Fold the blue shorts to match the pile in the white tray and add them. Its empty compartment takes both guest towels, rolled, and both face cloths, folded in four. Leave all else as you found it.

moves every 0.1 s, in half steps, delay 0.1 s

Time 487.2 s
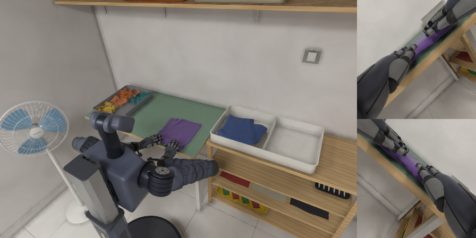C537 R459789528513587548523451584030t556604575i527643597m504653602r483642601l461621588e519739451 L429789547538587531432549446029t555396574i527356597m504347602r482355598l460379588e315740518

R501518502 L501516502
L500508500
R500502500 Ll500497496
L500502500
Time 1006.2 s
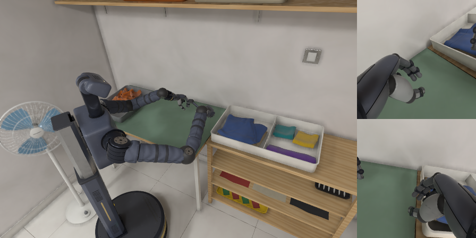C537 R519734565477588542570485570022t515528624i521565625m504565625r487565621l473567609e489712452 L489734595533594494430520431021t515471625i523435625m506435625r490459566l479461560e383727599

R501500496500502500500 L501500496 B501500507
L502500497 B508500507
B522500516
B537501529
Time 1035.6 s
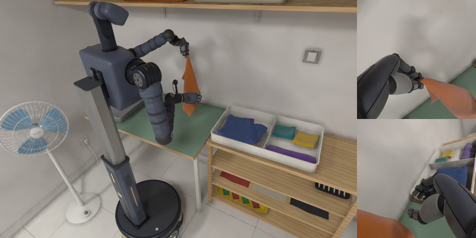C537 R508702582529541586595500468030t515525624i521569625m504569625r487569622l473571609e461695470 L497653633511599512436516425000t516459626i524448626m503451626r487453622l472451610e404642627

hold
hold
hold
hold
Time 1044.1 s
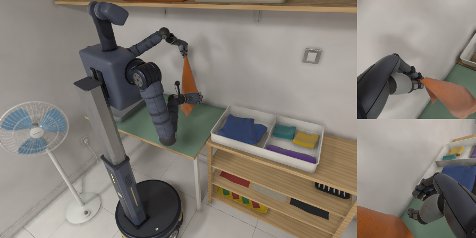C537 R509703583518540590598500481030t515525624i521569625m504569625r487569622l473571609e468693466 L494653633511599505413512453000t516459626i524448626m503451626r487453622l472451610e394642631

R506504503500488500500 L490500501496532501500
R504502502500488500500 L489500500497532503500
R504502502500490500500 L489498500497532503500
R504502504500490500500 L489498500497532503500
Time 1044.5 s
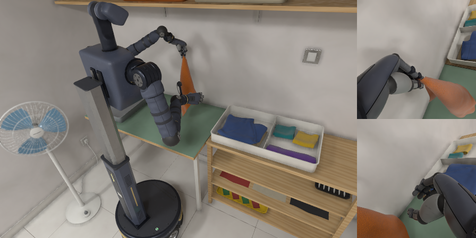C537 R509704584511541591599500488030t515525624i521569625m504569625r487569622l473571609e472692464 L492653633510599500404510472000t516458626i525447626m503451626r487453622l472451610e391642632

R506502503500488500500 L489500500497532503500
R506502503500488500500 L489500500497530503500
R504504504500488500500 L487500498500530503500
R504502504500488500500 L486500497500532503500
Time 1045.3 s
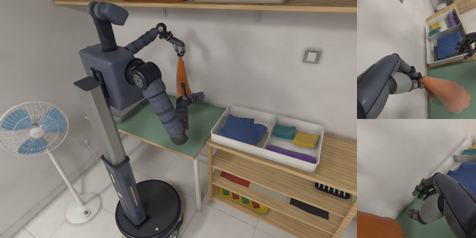C537 R510705586495540591600500505030t515525624i521569625m504569625r487569622l473571609e483687461 L486653632505600495402506519000t516458626i525447627m503451626r487453622l472451610e390640633

R504502507500488500500 L485498498501532504500
R504502507500488500500 L485500498501532504500
R505502506500488500500 L485500498500530503500
R504502507500488500500 L486500497500530503500
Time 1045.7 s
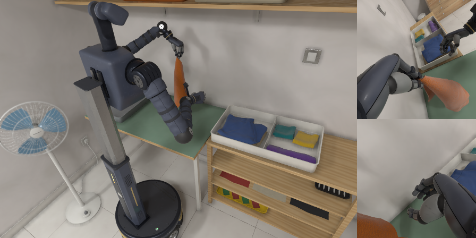C537 R511705588486540590599500515030t515525624i521569625m504569625r487569622l473571609e489684461 L482654632500600495411502545000t516458626i525447627m503451626r487453622l472451610e393638633

R505502509500486500500 L487500498501532504500
R505502509500486500500 L486500499501532504500
R505502509500488500500 L485500498501532504500m501508496e511484500
R505502509500488500500 L485500498503532503500e510484502
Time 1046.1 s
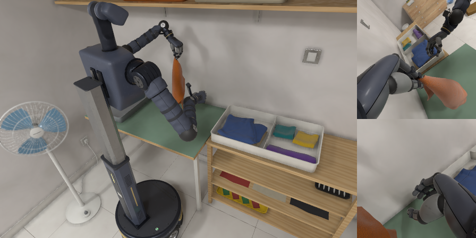C537 R512706590477540589597500525030t515525624i521569625m504569625r487569622l473571609e495681461 L479654632497600496424500565000t516458626i525447627m503451626r487453622l472451610e395636633

R504502510500486500500 L485500498503532503500
R504502510500486500500 L483502496503532503500
R504502510500486500500 L486500497503532503500
R505502512499486501500 L486500497504530502500
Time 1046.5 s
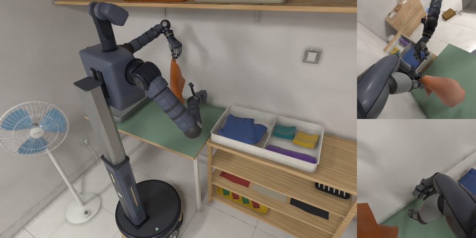C537 R513706592469540586594500534030t515525624i521569625m504569625r487569622l473571609e501678463 L476654631494600499442497581000t516458626i525447627m503451626r487453622l472451610e398634632

R504500513500486500500 L483500496504530502500
R504500513500486500500 L483500496503532503500e507480502
R504502513500486500500 L483500496503532503500e504474504
R504502516500486500500 L485500498503532503500e503474503
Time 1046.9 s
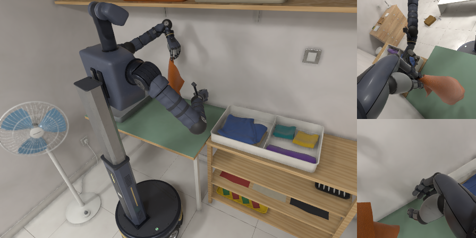C537 R513707594461540583590500543030t515525624i521569625m504569625r487569622l473571609e506675465 L473654631493600503460495591000t516458626i525447627m503451626r487453622l472451610e400631632

R505502514500488500500 L485502498501530501500e501476504
R505500512499490499500 L487500498501524501500e498476504
R503502506499492499500 L490500498501516501500e500484503
R500500503 L496498498501508501500
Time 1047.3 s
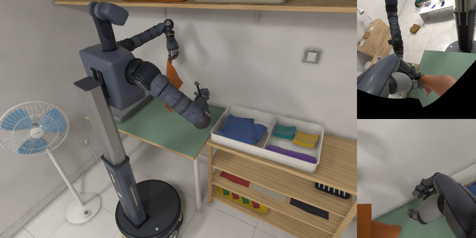C537 R514707597453540579586500551030t515525624i521569625m504569625r487569622l473571609e511670469 L470654630493600506480492598000t516458626i525447627m503452626r487453622l472451610e400626633

hold
L499500499
hold
hold
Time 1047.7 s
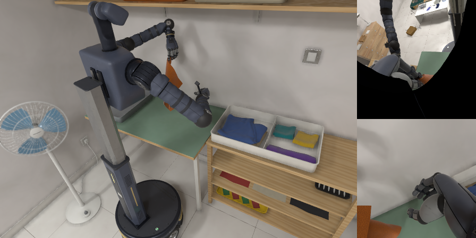C537 R514707597452541578585500552030t515525624i521569625m504569625r487569622l473571609e512669470 L469654630493599507484492598000t516458626i525447627m503452626r487453622l472451610e400625634

hold
L500498500
hold
hold
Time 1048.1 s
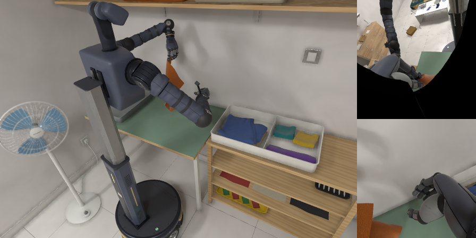C537 R514707597452541578585500552030t515525624i521569625m504569625r487569622l473571609e512669470 L469654630493599507484492598000t516458626i525447627m503452626r487453622l472451610e400625634

hold
hold
hold
hold
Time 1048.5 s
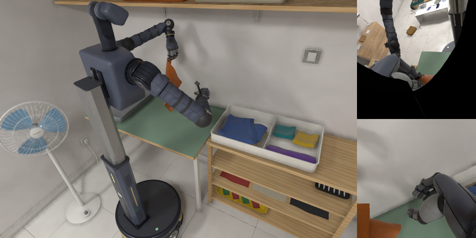C537 R514707597452541578585500552030t515525624i521569625m504569625r487569622l473571609e512669470 L469654630493599507484492598000t516458626i525447627m503452626r487453622l472451610e400625633

hold
hold
hold
hold
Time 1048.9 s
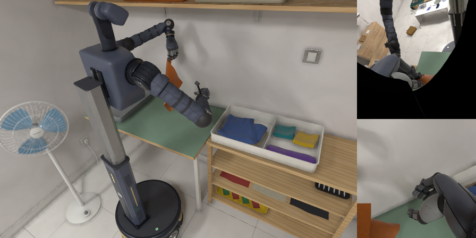C537 R514707597452541578585500552030t515525624i521569625m504569625r487569622l473571609e512669470 L469654630493599507484492598000t516458626i525447627m503452626r487453622l472451610e400625633

hold
hold
hold
hold
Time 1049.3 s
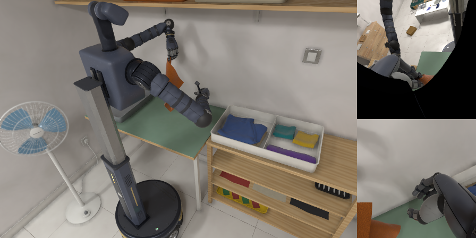C537 R514707597452541578585500552030t515525624i521569625m504569625r487569622l473571609e512669470 L469654630493599507484492598000t516458626i525447627m503452626r487453622l472451610e400625633

hold
hold
hold
hold
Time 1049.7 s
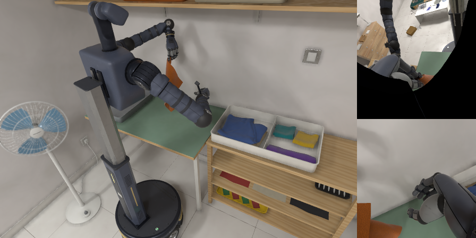C537 R514707597452541578585500552030t515525624i521569625m504569625r487569622l473571609e512669470 L469654630493599507484492598000t516458626i525447627m503452626r487453622l472451610e400625633

hold
hold
hold
hold
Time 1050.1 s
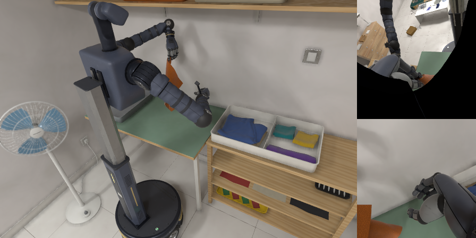C537 R514707597452541578585500552030t515525624i521569625m504569625r487569622l473571609e512669470 L469654630493599507484492598000t516458626i525447627m503452626r487453622l472451610e400625633

hold
hold
hold
hold
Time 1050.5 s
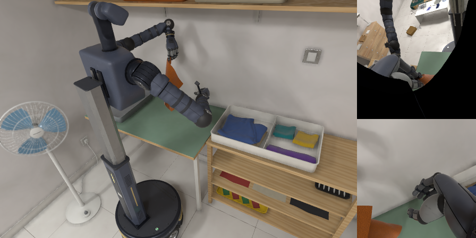C537 R514707597452541578585500552030t515525624i521569625m504569625r487569622l473571609e512669470 L469654630493599507484492598000t516458626i525447627m503452626r487453622l472451610e400625633

hold
hold
hold
hold
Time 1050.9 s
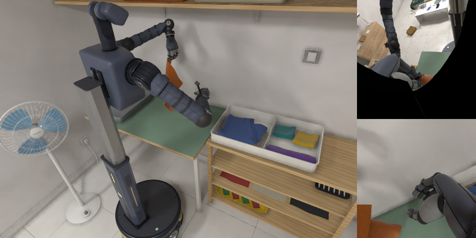C537 R514707597452541578585500552030t515525624i521569625m504569625r487569622l473571609e512669470 L469654630493599507484492598000t516458626i525447627m503452626r487453622l472451610e400625633

hold
hold
hold
hold
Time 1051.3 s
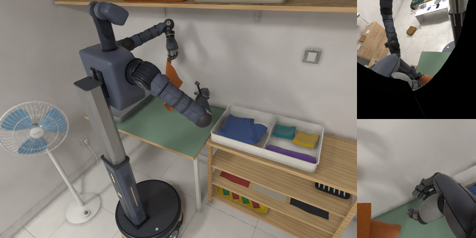C537 R514707597452541578585500552030t515525624i521569625m504569625r487569622l473571609e512669470 L469654630493599507484492598000t516458626i525447627m503452626r487453622l472451610e400625633

hold
hold
hold
hold
